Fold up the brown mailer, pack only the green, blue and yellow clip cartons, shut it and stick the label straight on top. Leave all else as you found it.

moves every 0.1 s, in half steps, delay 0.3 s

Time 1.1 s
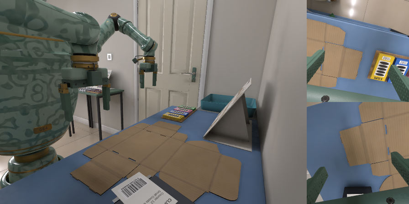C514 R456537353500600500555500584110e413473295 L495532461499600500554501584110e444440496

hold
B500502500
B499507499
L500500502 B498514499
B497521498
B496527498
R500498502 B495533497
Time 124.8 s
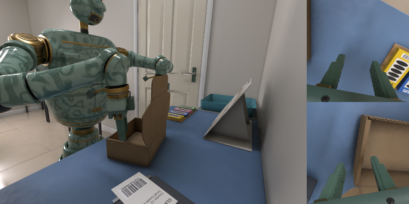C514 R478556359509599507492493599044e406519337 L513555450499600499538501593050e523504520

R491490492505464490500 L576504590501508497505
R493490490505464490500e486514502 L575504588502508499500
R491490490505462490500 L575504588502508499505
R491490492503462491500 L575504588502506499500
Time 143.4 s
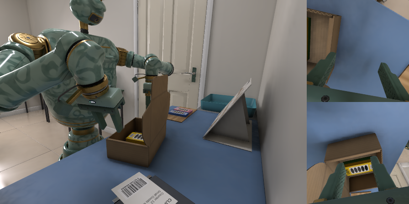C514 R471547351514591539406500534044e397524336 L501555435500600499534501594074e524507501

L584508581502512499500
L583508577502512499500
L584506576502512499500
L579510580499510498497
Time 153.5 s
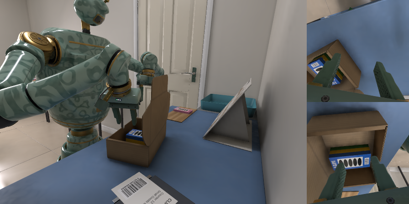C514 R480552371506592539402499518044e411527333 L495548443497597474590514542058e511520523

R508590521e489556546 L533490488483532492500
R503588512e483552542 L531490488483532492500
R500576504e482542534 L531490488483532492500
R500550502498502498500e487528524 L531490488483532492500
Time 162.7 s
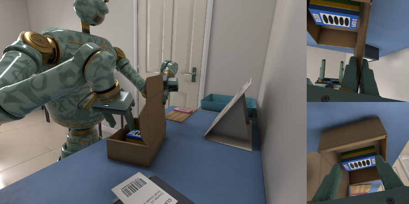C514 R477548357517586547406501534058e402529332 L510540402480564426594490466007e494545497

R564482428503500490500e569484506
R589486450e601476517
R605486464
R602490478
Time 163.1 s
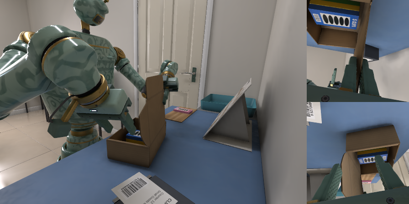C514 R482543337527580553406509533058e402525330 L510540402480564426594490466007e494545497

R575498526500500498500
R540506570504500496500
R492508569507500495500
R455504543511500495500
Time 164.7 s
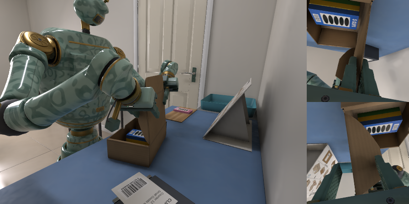C514 R498541364532564570406511533058e415534339 L511540402480564426594490466007e494545497

R500498500502500500460
R500500500500500500460
R500500500500502500482
R500500500500502500500
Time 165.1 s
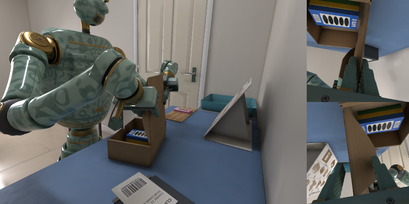C514 R498540365532564570406510533032e416534340 L511540402480564426594490466007e494545497

hold
hold
hold
R489504505496504484500 L486504504494498485500
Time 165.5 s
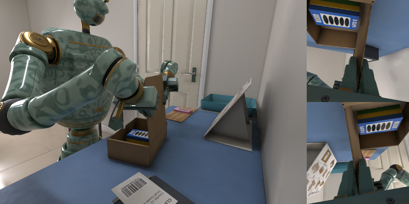C514 R498540364531564570406510532006e417534340 L511540402480564426593490466007e494545497

R477506509490504469500e454550523 L475506507489498471500
R471510511488504463500 L467510510488500463500
R473510511488504465500 L469512510488500463500
R473514511490504463500 L469514510488500463500e442544521
R473514511490504463500 L469516510488500465500e436544521
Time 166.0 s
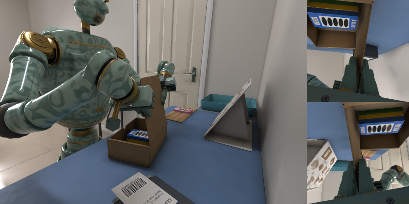C514 R496541365537563568407521531006e412538341 L508541403487563423592479467007e491548499

R475516511490504465500 L469518510486500465500
R477518509490506465500 L471520509486500465500
R477520509490506463500e459556583 L473522509488502465500
R479520508490506463500e466552590 L473522507488502465500
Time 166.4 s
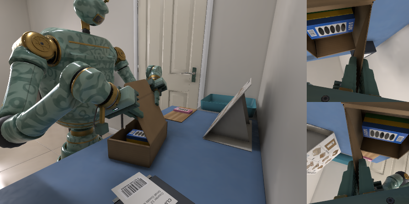C514 R490543367553557563416548527006e401549349 L503543405503557418583452470007e480556503

R483522508492504463500e470544594 L475524507488500465500
R485520506492504465516e476534591 L477524507488500467500
R490514503495506476500 L484516504492502479500
R496506502
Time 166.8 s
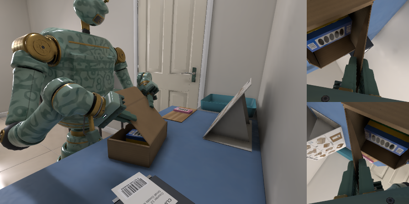C514 R485548369567547558432570522006e393560364 L498547407517546413567430476007e467563510

L498504500
R498498496502500498500 L498502500
R480494470504496498500
R465490442506494499500
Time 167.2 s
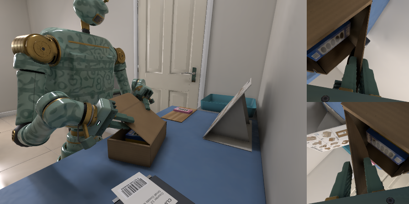C514 R483551370574539555444581519022e390564376 L495550407524538410555419480007e459565516

R465482440507496505500
R475472457504500516500e485472435
R492460483501506526500
R504452500500510532478
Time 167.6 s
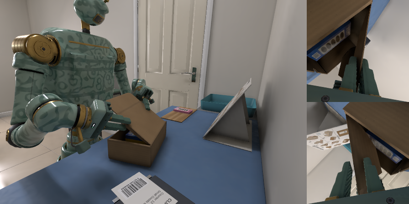C514 R479550364573537557444581520022e387562371 L495550407523538410555419480007e459565516

R508450513500512534500
R505454524498512536500
R501462544494512537500e518440429
R497472563490510535500e529440438
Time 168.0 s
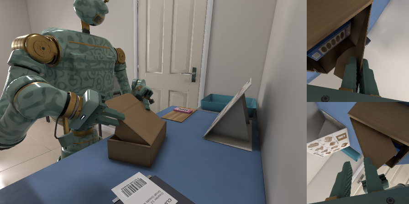C514 R477542359568548555432570523020e385555356 L495550407523538410555419480007e459565516

R495480579490508533500e542438443
R492482585490508535500e560432447
R490482592488508536500e584428456
R490482590488508536500e601424468
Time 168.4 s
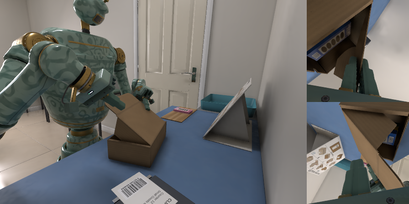C514 R477534367558566547419551527000e389542341 L495550407523538410555419480007e459565516

R492484587488508536500e615422483
R492486585490508533500e615428501
R488502588491506523500e597456519
R483522584495502513500
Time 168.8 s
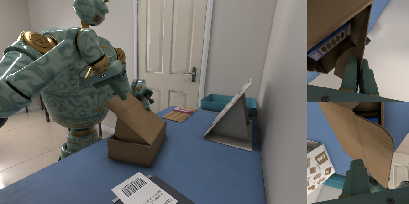C514 R476531385542583537410532530000e405528332 L495550407523538410555419480007e459565516

R479536559499500506500
R477542529
R479552512
R487558506
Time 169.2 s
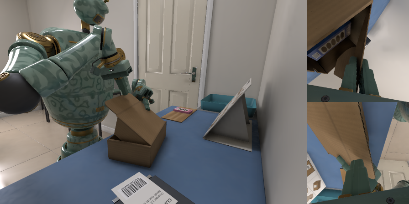C514 R473532403529591529407518533000e424518334 L495550407523538410555419480007e459565516

R502562500e464562518
R513560494e466560524
R525552491e476550523 L498496500496498500500
R533546488500500500500e484538520 L496498500496500498500
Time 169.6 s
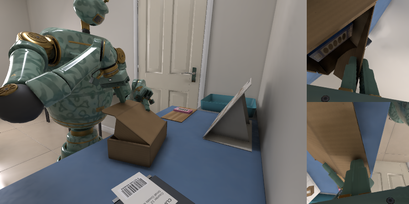C514 R470542407528591529407518533000e421526337 L495551408523539411555419479007e459565516

R535540488 L494502501495500494500
R531534490 L490506501493500489500
R521530494 L486510504490500483500
R512524497 L484514504490502479500
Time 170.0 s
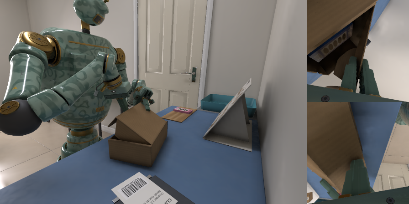C514 R474553405527591530407517533000e417536341 L495551408524538411553418480007e459565516

R500518500 L486518504489502477500
R492512503 L486520504491502477500
R488504503 L486520504494502481500
R486500504 L488520503494502485500
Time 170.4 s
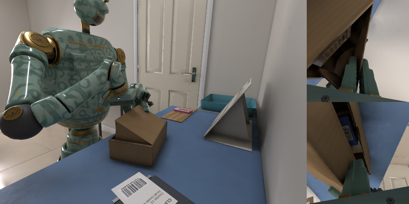C514 R478559404527592530407517533000e415539344 L494553408529530409543411485007e454565520

R492498503 L492516503497502490500
R498498500
hold
L496506502502502500500
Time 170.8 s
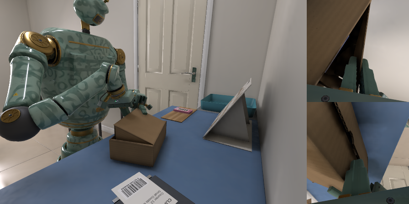C514 R475561405527592530407517533000e413541344 L492556408533519408529405491007e450565525

hold
R502490496
R494462485
R490432469
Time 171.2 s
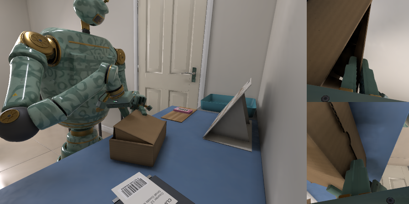C514 R475561405527592530407516533000e413541344 L492557408533518407528404491007e449565525

R501434456501500506500e516442462
R522452445500500516500e525446473
R541478439499500524500e534454484
R548502440499500526500 L498502500500500500515
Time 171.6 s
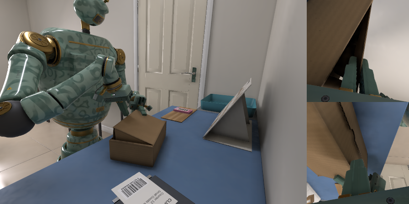C514 R474552401527592530407517533000e414535339 L492557409533519407527404490007e450565526

R540528459500500518500
R526542479 L501502506500502500500
R509532493 L504498536500506502500e521484544
L510492569498510504500
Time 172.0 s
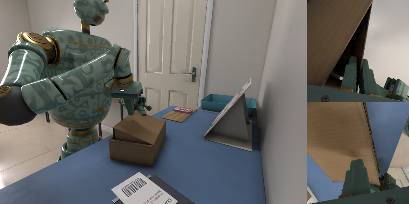C514 R482549389512595530406501533000e420526336 L492557409533519407527404490020e449565526

R500502500 L518476585496510504500
R500502500498500500500 L525460578498506502506
L522454554505500507500
R500504500 L518456532510496513500
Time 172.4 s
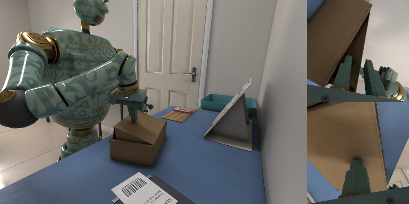C514 R484554387510595530406500533000e420528337 L493556418528519406529405490022e454562535

R498522500 L507472511516492520500
R496540502 L500488498521488524500
R492550503 L493498493521486528500e501530439
R492546503 L493500491521486528500
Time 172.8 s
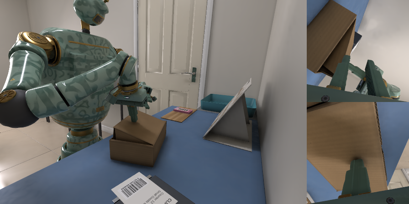C514 R484555387510595529406500533000e420528337 L497548428527525407535408486028e462553547

R496528502e487524512 L493500491523486528500
R498506498e493510505 L493502491523486528500
R490478485e492488487 L493504491523486528500
R480454470500500500528 L493502491523486528500
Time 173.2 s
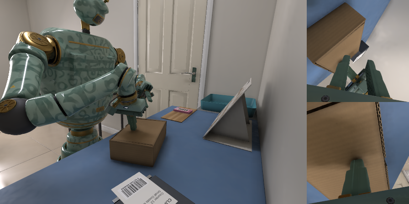C514 R483564387510595529406500533000e417534339 L496547427528544415554420477028e464558537

R469446453 L491500489525486527500
R461458444 L493502491525486527500
R459470438 L493502491523486528500
R461478440 L493502493521486528500
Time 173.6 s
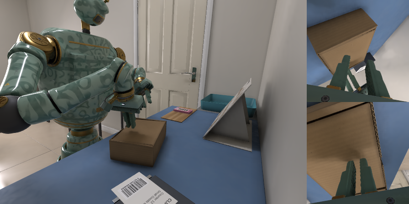C514 R480558383511595529406500533025e415532337 L494548425525563426572437471028e470560522

R474488463 L498500496514492517500e524486461
R488494485
hold
hold
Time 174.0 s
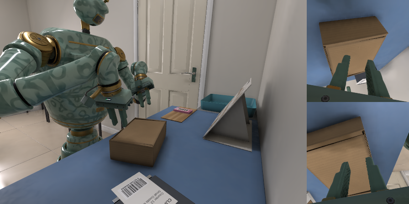C514 R472552371511595529406501533028e404524329 L493548423518577439585456470028e478557508

L498498500
hold
hold
R502500502
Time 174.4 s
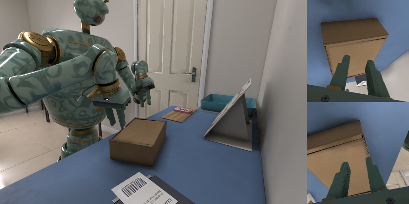C514 R471552370510595529406500533028e403523329 L493548423518578440585458470028e479557506

hold
hold
hold
R500498482493506489512e480510502
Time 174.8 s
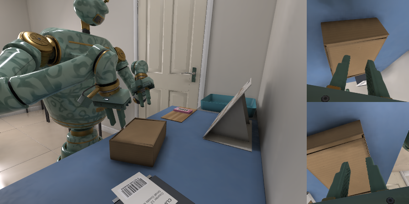C514 R472552370510595529406500533028e403523329 L493548423518578440585458470028e479557506

R502500466485510478500
R501500458481512472500
R503500457481512472500
R503500457481512472500 L500500500
R503500457481512472500
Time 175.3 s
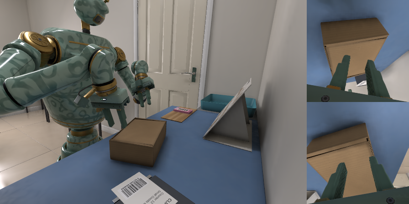C514 R472552367519595524407509536040e399525329 L493548423518578440585458469028e479557506

R501498460481514472500
R503498457481514472500
R503498457481512472500
R503500457479512472500e448520520
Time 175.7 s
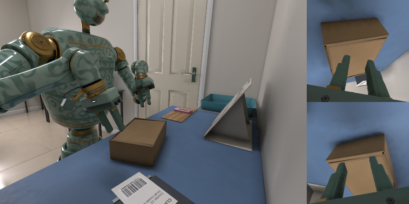C514 R473552358539592508415533541040e388527329 L493548423518578440585458469028e479557506

R501500458479512472500e451524526
R501500458481514472500
R503498457481514472500
R503498457481512472500
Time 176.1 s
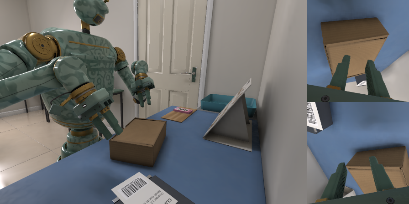C514 R474552349557582491427555542040e377529332 L493548423518578440585458469028e479557506

R503500457479512472500
R503500457478514470500
R502500462480514470500
R502502466481514472500
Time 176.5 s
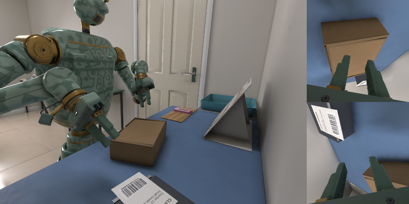C514 R474552340570567476444573539040e368534338 L493548423518578440585458469028e479557506

R502504468481514472500
R505512469481512474500
R511540469488508483500
R519566470
